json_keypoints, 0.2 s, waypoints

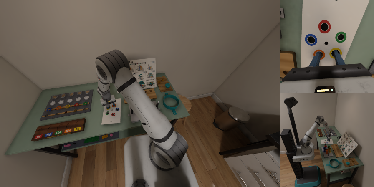R 474 336 26, 0 -1 -100, -27 96 0, 44. Base. Camera -1 139 748, 63 -9 -77, -14 -99 0
{"arm": {"points": [474.5, 336.3, 146.4, 482.9, 305.0, 26.5, 465.5, 366.5, 26.2]}, "base": [0.0, 0.0, 0.000]}

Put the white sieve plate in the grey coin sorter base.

{"arm": {"points": [474.2, 336.0, 147.4, 480.8, 312.7, 27.5, 467.7, 358.8, 27.4]}, "base": [0.7, 0.0, 0.001]}
